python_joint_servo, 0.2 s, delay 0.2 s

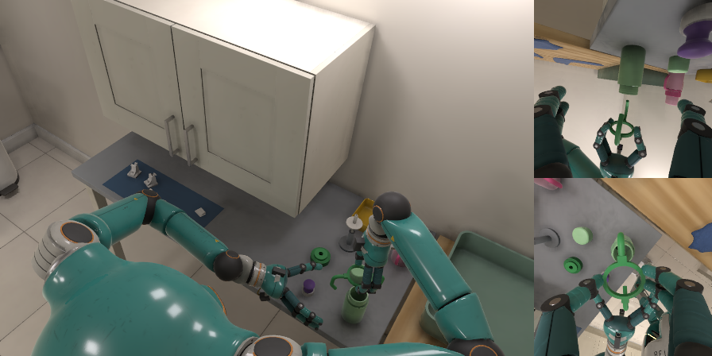R joints 84 84 -47 116 -76 97 22, 425 -277 194, -2 7 -100, -84 -53 -2, 51, tips 0 -35 145, 12 33 147, -12 35 147. L joints 74 31 -77 120 -1 -39 -22, 379 -197 106, 36 -89 -28, 91 40 -8, 126, tips 0 84 140, 12 -83 141, -12 -83 142. Torso joints 436. Base. Camera -194 -353 1063, 63 34 -70, 51 -86 3
right.servo_j([1.466, 1.467, -0.825, 2.018, -1.330, 1.690, 0.379])
right.gripper.move(0.051)
right.move_thumb(0.000, -0.035, 0.145)
right.move_index(0.012, 0.033, 0.147)
right.move_middle(-0.012, 0.035, 0.147)
left.servo_j([1.287, 0.533, -1.342, 2.090, -0.019, -0.689, -0.385])
left.gripper.move(0.126)
left.move_thumb(0.000, 0.084, 0.140)
left.move_index(0.012, -0.083, 0.141)
left.move_middle(-0.012, -0.083, 0.142)
torso.move(0.436)
base.move(0.000, 0.000, 0.000)

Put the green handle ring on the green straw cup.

right.servo_j([1.458, 1.455, -0.857, 2.033, -1.410, 1.692, 0.472])
right.gripper.move(0.037)
right.move_thumb(0.000, -0.024, 0.143)
right.move_index(0.012, 0.024, 0.145)
right.move_middle(-0.012, 0.025, 0.145)
left.servo_j([1.338, 0.457, -1.365, 2.050, -0.005, -0.841, -0.415])
left.move_thumb(0.000, 0.085, 0.140)
left.move_index(0.012, -0.083, 0.142)
left.move_middle(-0.012, -0.083, 0.141)
